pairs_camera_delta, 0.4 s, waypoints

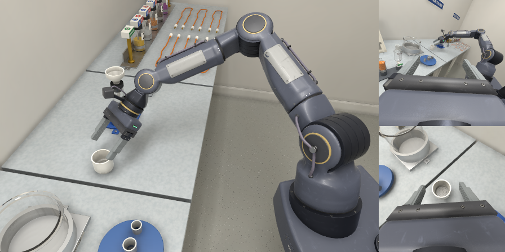R -245 56 781, -59 80 11, -63 -54 56, 86. L 68 325 247, -40 -58 71, 89 -43 15, 110. Camera 664, 4 -74 -67

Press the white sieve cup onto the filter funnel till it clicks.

R: position x=+1 y=+7 z=+2 rotation rx=+0.0 ry=-0.3 rz=-0.4 | L: position x=+0 y=+0 z=+0
